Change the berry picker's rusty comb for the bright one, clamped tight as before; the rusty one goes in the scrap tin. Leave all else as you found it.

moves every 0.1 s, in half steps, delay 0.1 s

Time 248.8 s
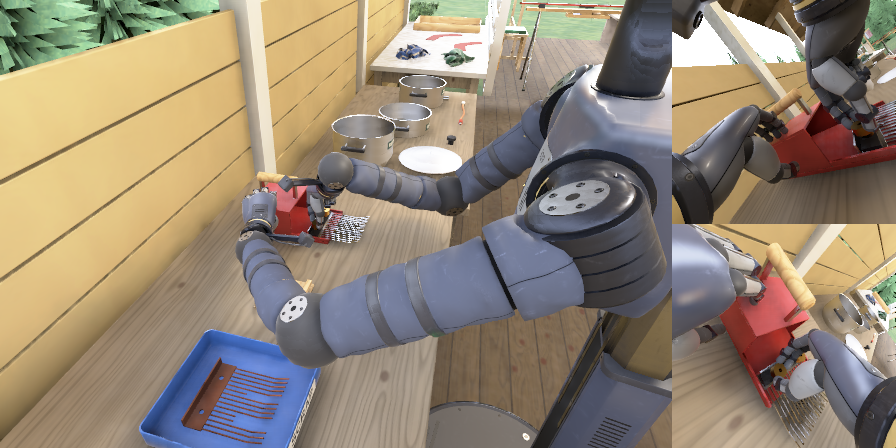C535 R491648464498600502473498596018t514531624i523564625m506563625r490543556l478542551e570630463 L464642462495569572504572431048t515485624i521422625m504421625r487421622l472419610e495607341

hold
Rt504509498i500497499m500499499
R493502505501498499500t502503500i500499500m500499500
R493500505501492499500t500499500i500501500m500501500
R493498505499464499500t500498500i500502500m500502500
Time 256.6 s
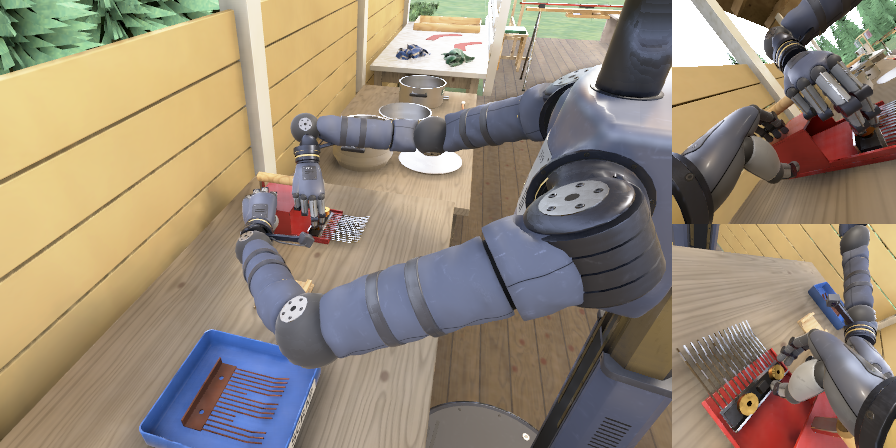C535 R491647465500600498511498401027t515526625i523567626m506568626r490540566l479539559e562603488 L464642462495569572504572431048t515485624i521422626m504421625r487421622l472419610e495607341

R496512504t500505500i500496500m500495500
R497508503499504499500t501505499i500497499m500497499
R497506503499506499500t501508498i500495499m500496498r500500497l500500498
R497504503501506499500t501511496i500494498m500495497 Li500501499
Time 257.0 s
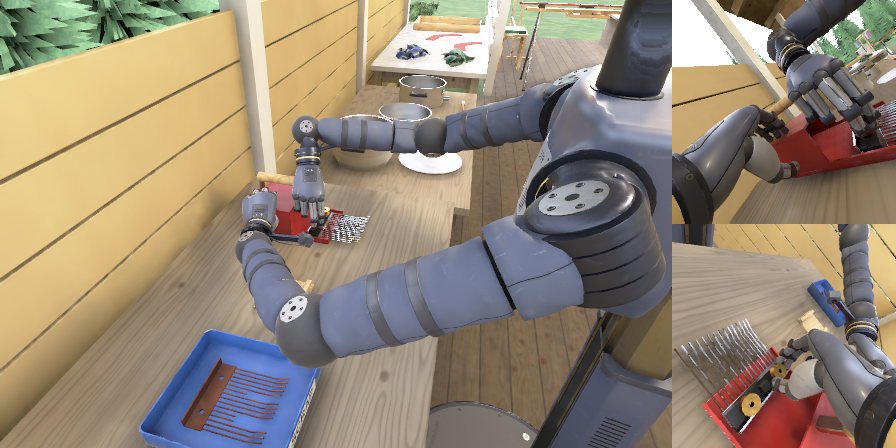C535 R491648465500600497507497400019t515530624i524564625m506564625r490540565l479539559e563604488 L464642462495569572504572431048t515485624i521422626m504421625r487421622l472419610e495607341

R497504503501504499500t501510497r500500497l501500497
R497504503500508500500t501511497i499494498m500493498r500500497
R497504503500536500500l501501498
R497504503500568500500r500500497l500500498
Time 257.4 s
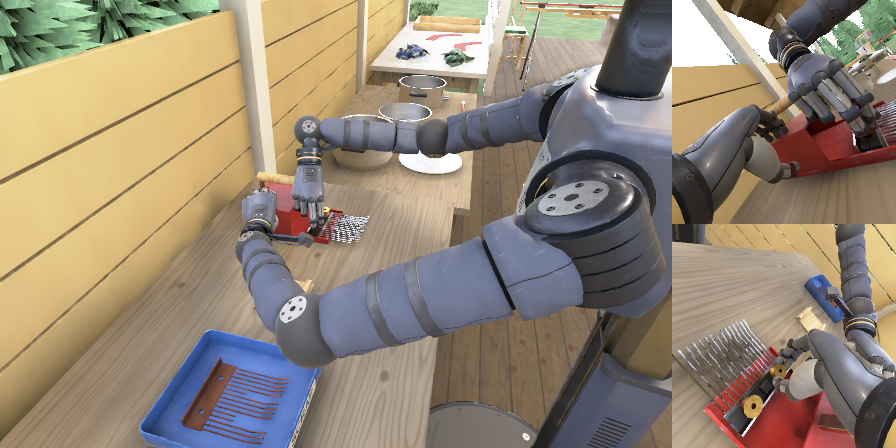C535 R491648465500600498494498400018t514530624i524563625m507564625r490540562l479540556e566606490 L464642462495569572504572431048t515485624i521422625m504421625r487421622l472419610e495607341

R497504503499588499500t502511497m499494498l500500498
R497504503500600500500r500501497l500500498
R497504503500604500500
R497504503499602501500r500501497l500501498
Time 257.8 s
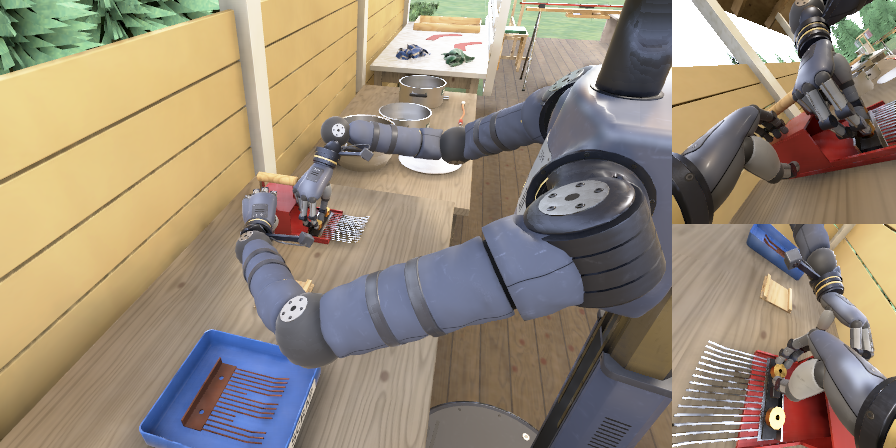C535 R491648465499600499429499430018t514530624i524563625m506564625r490541559l479540553e583613495 L464642462495569572504572431048t515485624i521422625m504421625r487421622l472419610e495607341

R497504503499600501500 Lm500521494
R496504502500600500500e526538478
R496506502500602500500r500501499l500501499 Li499501501
R494504503500606500500
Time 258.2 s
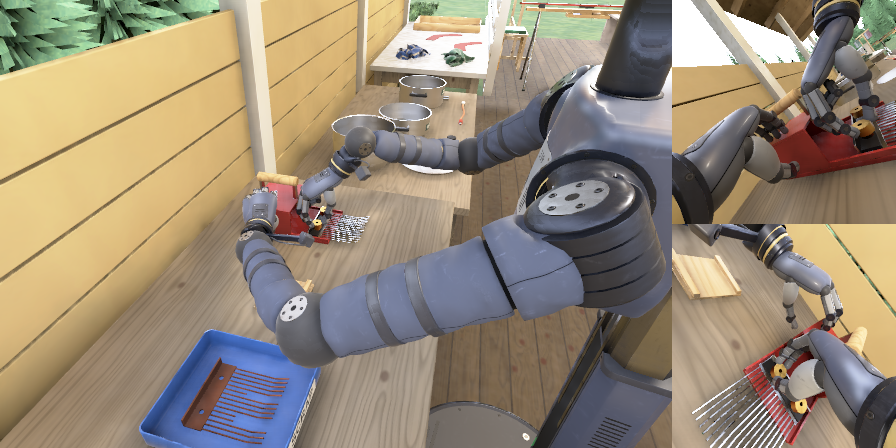C535 R492648464497600500400497498018t515530624i524563625m506564625r490541557l478541551e590621491 L464642462495569572504572431048t515485624i521422625m503422625r487421622l472419610e495607341

R494504503499606499500
R494504503499606499500 Lm501520495
R494504503501608499500
R494504503503606497500
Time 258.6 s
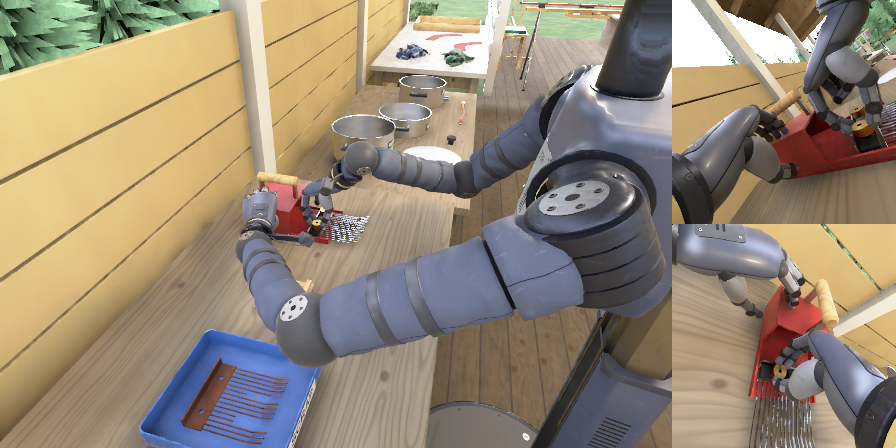C535 R491648464497600501429497571018t515530624i524562625m506563625r490542556l478542551e580629475 L464642462495569572504572431048t515485624i520422626m503422625r487421622l472419610e495607341

R494504503503588497500
R494504503500566497500 Li501501499
R496504504500538497500e469492474 Lm501520495
R496504504500514497500 Li501502499
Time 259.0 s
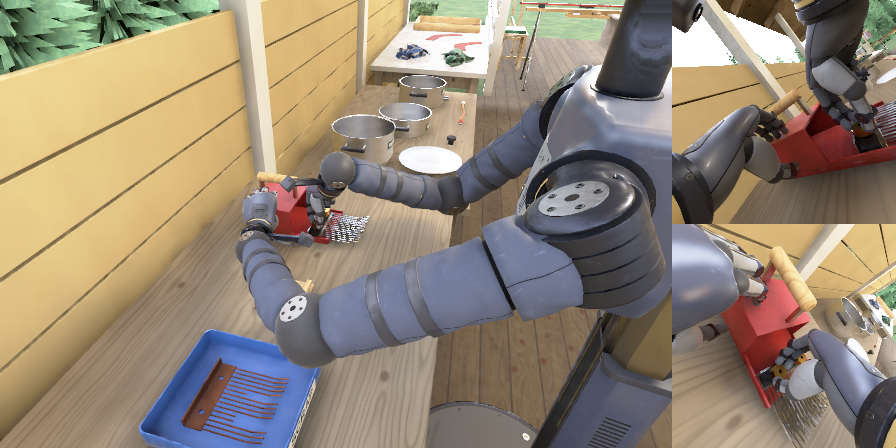C535 R491648464498600502473497596018t514530624i524562625m506563625r490542556l478542551e570630464 L464642462495569572504572431048t515485624i521422625m504422625r487421622l472419610e495607341

hold
Lm501520495
Rt503510497i499496499m500496498r500501499
Rt501505499i500498499m500498499
R496500504501496499500t500499500i500501500m500501500r500499500 Li499501500
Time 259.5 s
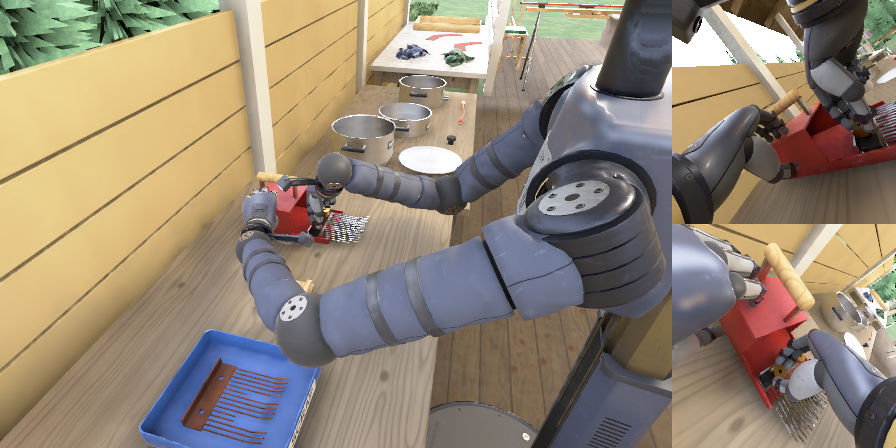C535 R491648464498600502474497596018t515529624i524562625m506563625r490543556l478542551e570629464 L464642462495569572504572431048t515485624i522422625m504422625r487421622l472419610e495607341

R496498504500470500500t500499500i500502500m500502500r500499501
R496496502499436499500t500498500i500503500m500503500 Lm501520496
R497498503499412499500t500497500i500505500m500504500e557494571
R499500504499398499500t500495500i500506500m500506500r500499502l500499501 Li500501501
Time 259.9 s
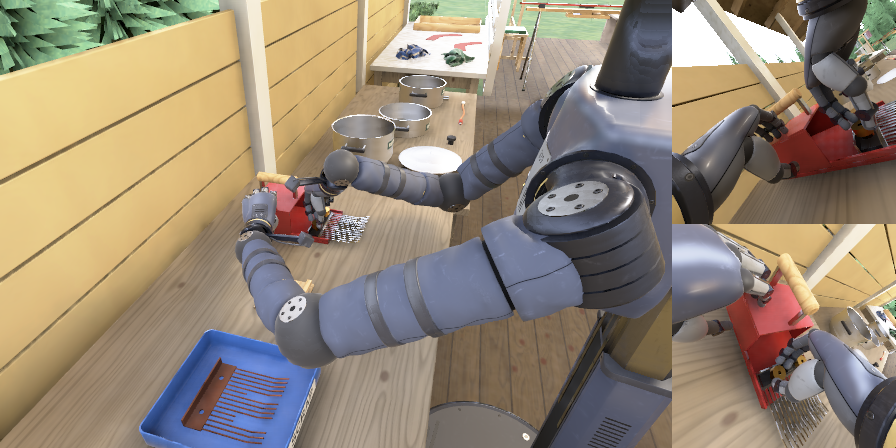C535 R491647464498600502444497583023t515527624i524564625m506565625r490542557l478542551e577629473 L464642462495569572504572431048t515485624i521422625m504421625r487421622l472419610e495607341

R500502503499392499500t500496500r500499506l501498505
R499502501500390500500i500503500l500499504
R497502500499390501500l500499503
R497502503497392500500r500500502l500500502
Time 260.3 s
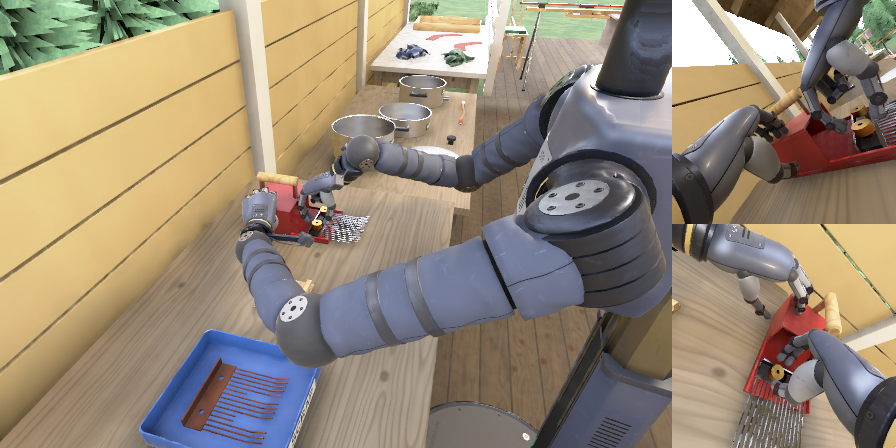C535 R491647464498600501402498517032t514523624i524570625m506570625r490541562l478540555e589622489 L464642462495569572504572431048t515485624i521422626m505421625r487421622l472419610e495607341

R496502504497394500500r500500502
R495502506497396500500l501500502 Li500501499m500521495
R494502503497394500500r500500502
R494502503497392500500r500500502l500500502
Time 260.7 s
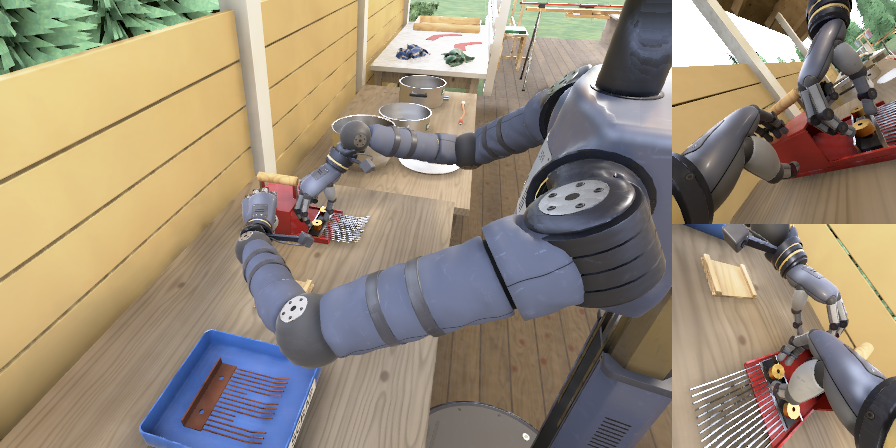C535 R491647465499600500419499442033t514522624i524570625m506571625r490541564l479540557e584613496 L464642462495569572504572431048t515485624i521422625m504421625r487421622l472419610e495607341

R494502500497392500500
R494502503499394499500
R494502503500408500500 Li500501500
R496500502500432500500l501499501
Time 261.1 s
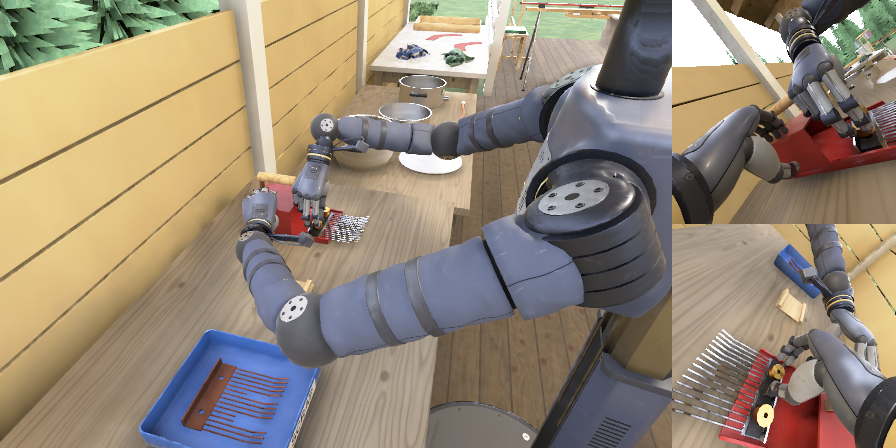C535 R491647465500600498485498401033t514522624i524570625m506571625r490541566l478540559e566605491 L464642462495569572504572431048t515485624i521422625m504421625r487421622l472419610e495607341

R497502503500460500500
R497502503500484500500
hold
hold
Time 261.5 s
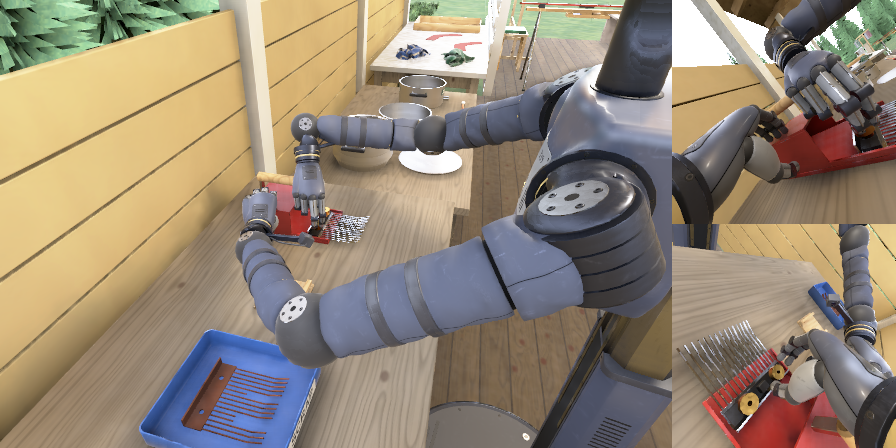C535 R491646465500600498511498401033t514522624i524570625m506571625r490541566l479539560e562602488 L464642462495569572504572431048t515485624i521422625m504421625r487421622l472419610e495607341

R494506503t501501500i500501500
R494512503499502499500t501505500i500497500m500496500 Li501502501
R496516502499504499500 Lm501521495
R497512503500506500500t500504500m500496500
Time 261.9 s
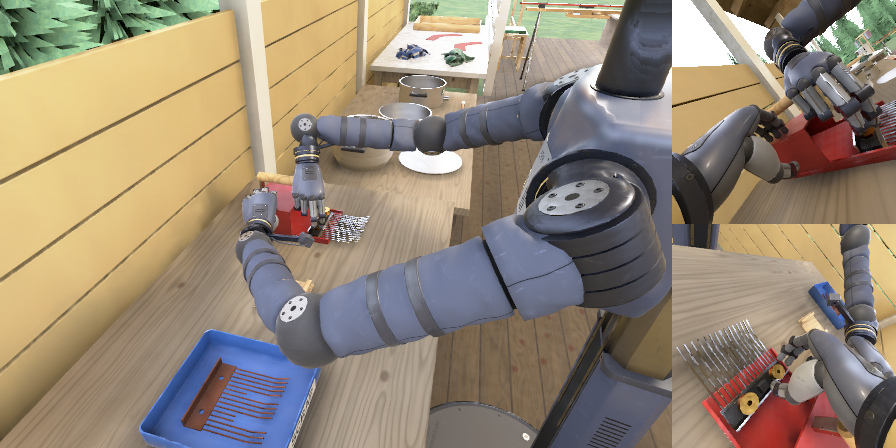C535 R491648465500600497510497401029t515525624i524569625m506569625r490541566l479539560e562603488 L464642462495569572504572431048t515485624i521422626m504421625r487421622l472419610e495607341

Rt500504500i500497500m500496500
R497508503499504499500t500504500i500497500m500496500
R496508502499506499500t500504500i500497500 Li500501499
Rt500501500i500499500m501500500
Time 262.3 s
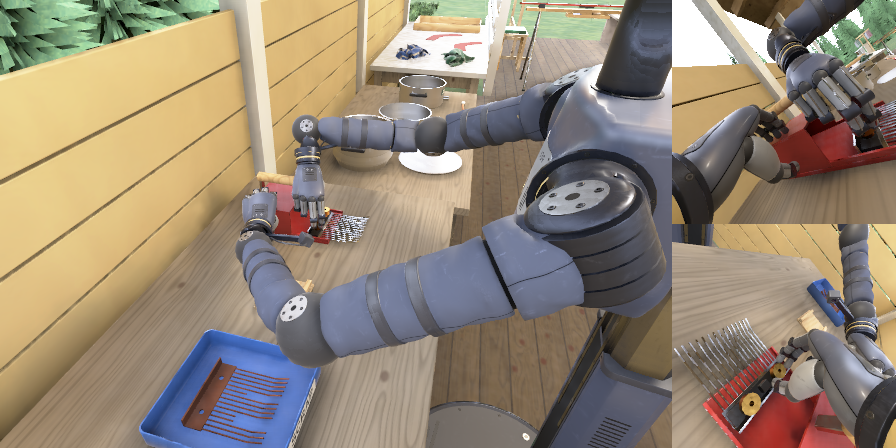C535 R491648465500600498507497400021t515529624i524565625m506564625r490541566l479539560e563603488 L464642462495569572504572431048t515485624i522422626m504421625r487421622l472419610e495607341

R497504503500510500500t500503499m500499499l500500499 Li499501499
R497504503500540500500t501507498i499498500m500497499r500500497l500500498
R497504503500570500500t501511497i499496499m500496498l501500497
R500504503499590499500t501510497
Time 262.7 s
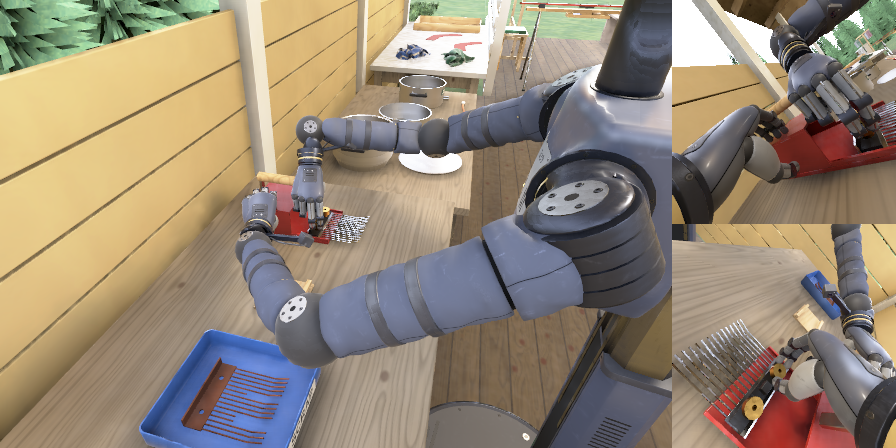C535 R491648465500600498485498401019t514530624i524565625m506563624r490541564l479539558e570608492 L464642462495569572504572431048t515485624i521422625m504421625r487421622l472419610e495607341

R499504501499602499500t502510498i499495499m500495499r500500497l501501497
R499502501500604500500
R499502499499600501500r499500497l500500498e564542496
R497504500499600501500r499500497l500500498e544550476 Lm500521495
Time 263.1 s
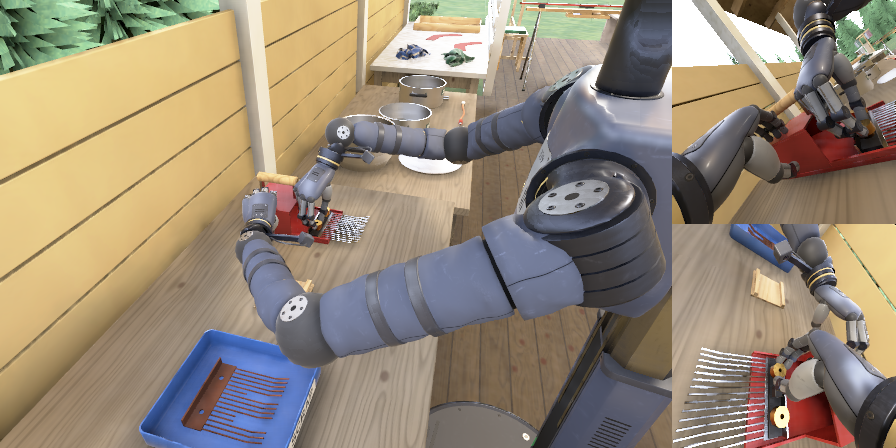C535 R491648465499600499422498438018t514531624i523565625m506563625r491540561l480540555e587616495 L464642462495569572504572431048t515485624i521422625m504422625r487421622l472419610e495607341

R496504499500602500500l500500498 Li500501501
R496504499500604500500t503510497r500501497l500501498
R494504500500606500500
R494504500500606500500
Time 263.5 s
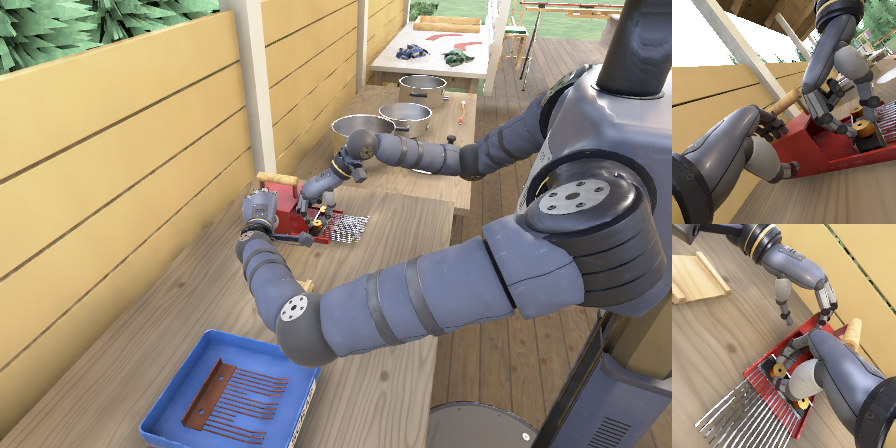C535 R492648465497600500401497510018t514531624i523564625m506562625r490541558l479540553e589625486 L464642462495569572504572431048t515485624i521422626m504422625r487421622l472419610e495607341

R494504500501606499500r500501499l500501499
R493504502501608499500
R493504502501606499500e428506425 Li501501499
R493502502501588499500t504511497i500497499r500501499l500501499 Lm501521495
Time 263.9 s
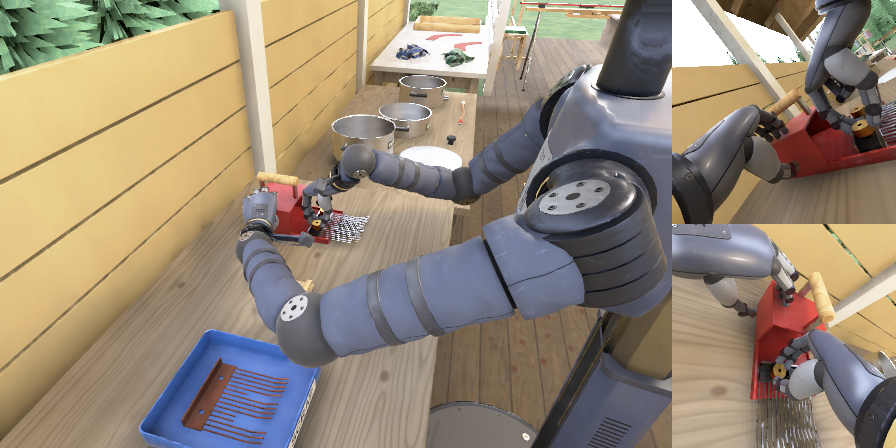C535 R492648464498600501438498579018t514530624i523563625m506562625r490542557l478541551e577630469 L464642462495569572504572431048t515485624i521422626m503421625r487421622l472419610e495606341

R493502502501562499500
R493502502501534499500
R493502502501514499500
Lm501521495
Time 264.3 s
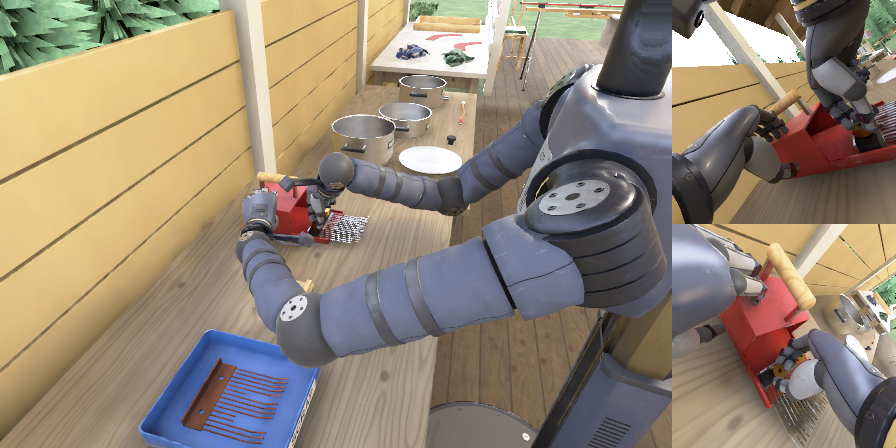C535 R492648464498600502473497596018t514530624i524564625m506562625r490542556l478542551e570630463 L464642462495569572504572431048t515485624i522422625m504421625r487421622l472419610e495606341

hold
Rt503509498m500497498 Li499502500
R494502503500498500500t501504499i500499499m500499499
R494500503500494500500t500499500i500501500m500501500
R493498505501466499500t500498500i500502500m500502500
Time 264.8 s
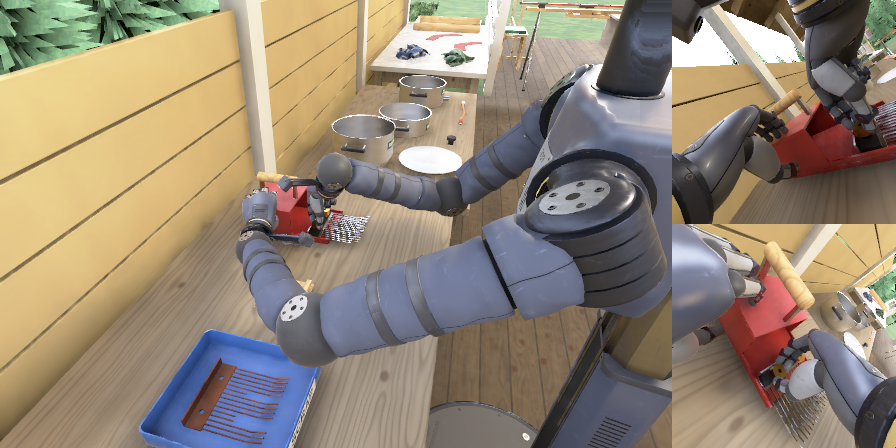C535 R492648464498600502473497596019t514529624i524564625m506562625r490542556l478542551e571630463 L464642462495569572504572431048t515485624i521422625m504421625r487421622l472419610e495606341

R494496503500434497500t500497500i500503500m500503500e539498555
R497496503499412499500t500496500i500505500m500504500 Li500501501
R497498503499398499500t501496500i500505500m500507500r500500503l500498503
R497500503500392500500t501497500r500499504
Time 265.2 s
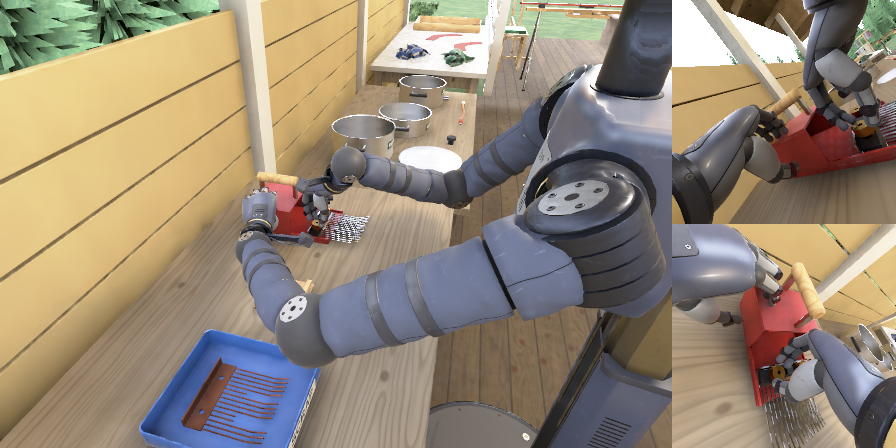C535 R491647464498600502428497570027t514525624i524568625m506566625r490542556l478542551e581629477 L464642462495569572504572431048t515485624i521422626m504421625r487421622l472419610e495607341

R497502503499392501500t501498500r500497504l501498506e554464583 Li500501500
R499502504497392500500r500498505l500500504
R497502506499392499500m500501501r500500504l501500502
R495502506497394500500r500500504l500500502 Li500501499
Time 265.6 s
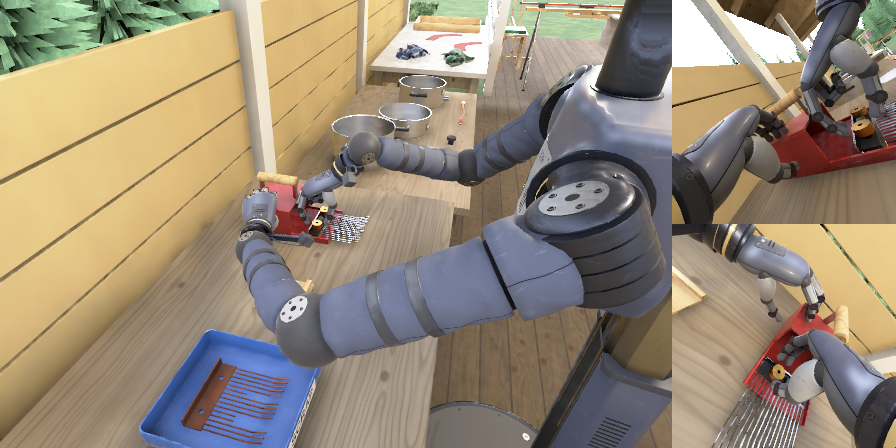C535 R492647464498600501400498495032t515523624i524571625m506571625r490540562l478540556e589619493 L464642462495569572504572431048t515485624i521422626m504422625r487421622l472419610e495607341

R493502505497396500500
R495502506497396500500r500500502l500500502e454468506
R494500503497394500500
R496502502499392499500
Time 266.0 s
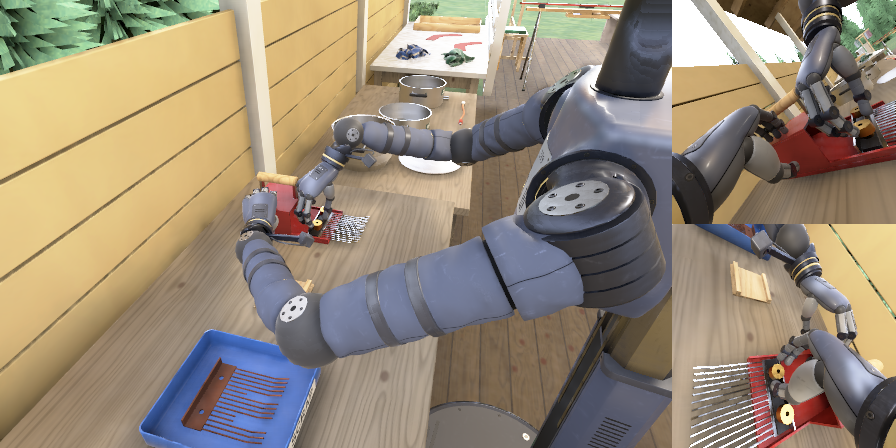C535 R491647465499600498434498425033t515523624i524571625m506571626r490540565l478540558e580612495 L464642462495569572504572431048t515485624i521422625m504422625r487421622l472419610e495607341

R494502503500392500500l501499501
R494500503499410501500
R496500502499434499500
R497504503500462500500
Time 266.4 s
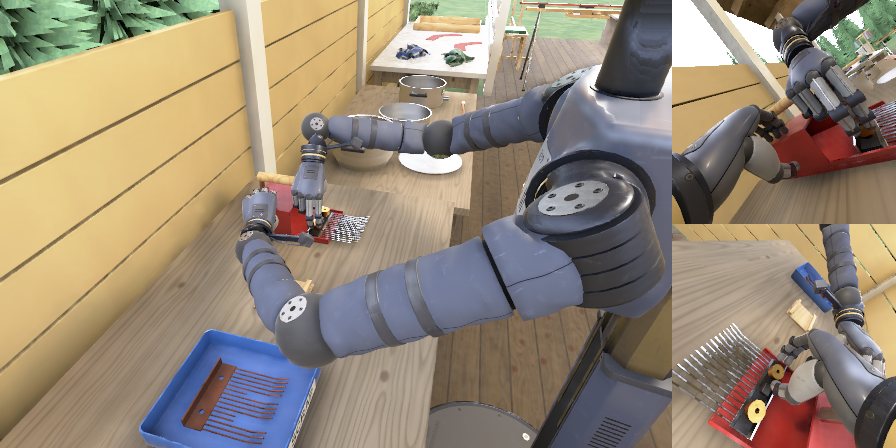C535 R491646465500600497500497400033t515523624i524571625m506571626r490540566l479539559e563604489 L464642462495569572504572431048t515485624i521422625m504421625r487421622l472419610e495607341

hold
hold
R496508504501502499500t500501501m500498500
R496514502501504499500t500504501i500497501m500494500 Li500501501
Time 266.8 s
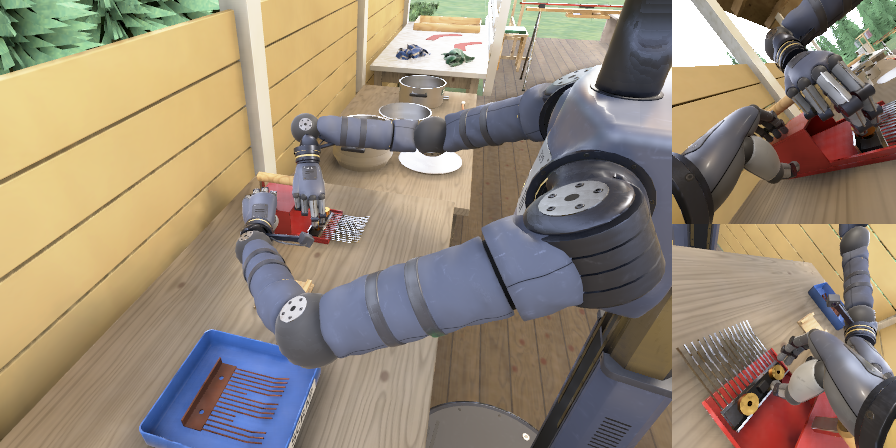C535 R491647465500600497511497401033t515523624i524571625m506571626r490540566l479539559e562603488 L464642462495569572504572431048t515485624i521422625m504422625r487421622l472419610e495607341

R496512502499506499500t500505500
R497508503t500507499i500496500m500494499
R497508503500504500500t500503500i500496500m500499500 Li500502500
R497508503500506500500t501505499i500497499m500498499
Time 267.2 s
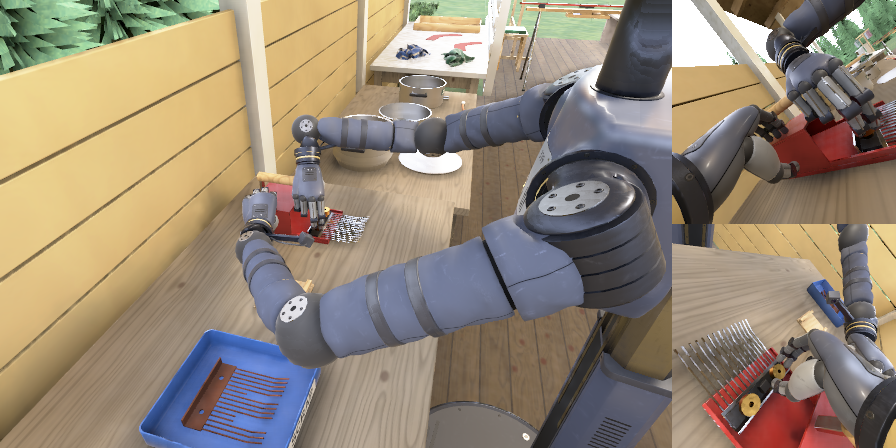C535 R491648465500600497508497400023t515528624i524567626m506565625r490540566l479539559e562604488 L464642462495569572504572431048t515485624i521422626m504421625r487421622l472419610e495607341

Rt501508498i499496499m500497499r500500497l500500498
R496504502499510499500t501511497i499496499m500495498
R496504502500540500500l501500497
R496504502500570500500t501508498r500500497l501501497 Li501501499
